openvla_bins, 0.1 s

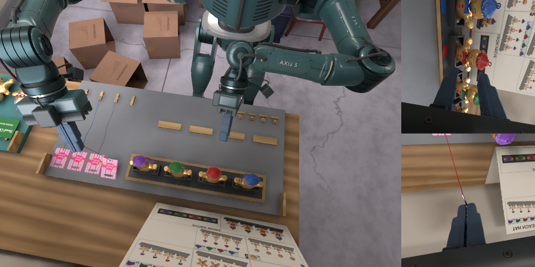R -275 27 478, 8 81 58, 100 -10 0, 1. L 67 2 593, -12 90 42, -29 37 -88, 28. Base. Camera 746, 1 -35 -94

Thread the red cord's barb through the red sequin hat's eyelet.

136 138 118 125 135 137 0 128 128 128 133 92 112 66 128 128 128
